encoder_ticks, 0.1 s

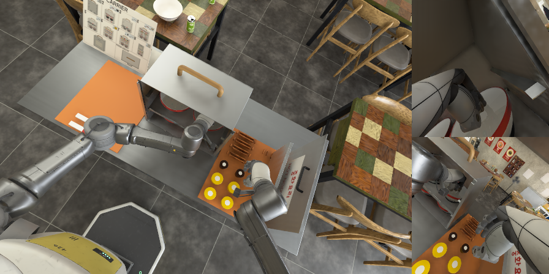R joints 82 96 -79 130 73 -54 52, 583 -355 308, 0 0 -100, 98 19 0, 28, tips 15 28 134, 25 72 135, 6 73 135, -11 43 71. L joints 70 12 -70 75 3 -71 84, 793 -130 214, 50 -3 -87, -86 5 -50, 0, tips 22 -47 87, 19 -49 133, 7 -47 80, -11 -44 72. Torso joints 748. Base. Camera 334 -156 1077, 37 1 -93, 45 -87 17
2986,3138,1144,3529,2878,1437,2637,28,15,28,134,25,72,135,6,73,135,-11,43,71,2848,2179,1256,2899,2080,1237,3003,0,22,-47,87,19,-49,133,7,-47,80,-11,-44,72,748,0,0,2048

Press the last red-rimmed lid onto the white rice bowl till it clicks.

2986,3139,1144,3530,2878,1438,2637,28,15,28,134,25,73,135,6,73,135,-11,43,71,2857,2209,1257,2932,2098,1224,2996,0,23,-48,87,19,-48,133,7,-47,80,-11,-44,72,749,0,0,2048
